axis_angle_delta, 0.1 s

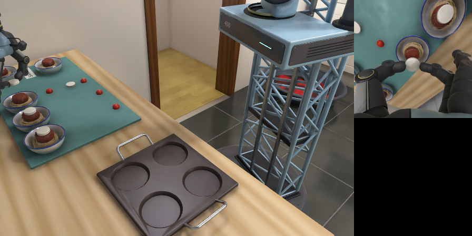R 881 -232 95, 0 1 -100, 65 76 0, 30, tips 0 -28 157, 30 101 173, 0 25 160, -30 100 174. Base. Camera 694 754 552, -31 -75 -59, -92 39 -1

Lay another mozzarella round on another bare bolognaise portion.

position: 0.0 0.0 -0.7; rotation: -0.13 -0.50 0.86 0.2; gripper: 1.5; thumb: 0.0 0.2 -0.1; index: 0.0 0.0 0.0; middle: 0.0 -0.3 -0.2; ring: 0.0 0.0 0.0
base: 0.0 0.0 0.0
